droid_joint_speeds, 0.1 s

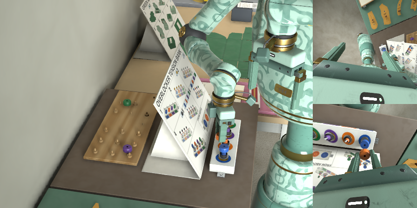R joints 15 38 -63 123 67 -115 -42, 226 -152 123, 1 0 -100, 54 84 0, 30. L joints 115 35 -103 111 -103 102 -139, 389 134 467, 0 0 -100, 0 -100 0, 110. Torso joints 548. Base. Camera 1264 729 1080, -56 -64 -53, -75 66 -1

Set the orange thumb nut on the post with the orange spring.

[-0.52, 0.42, -0.08, 0.20, -0.69, 0.70, -0.71, 0.81, 0.02, 0.00, 0.01, -0.01, 0.01, 0.02, -0.01, 0.00, -0.010, 0.000, 0.000, 0.00]
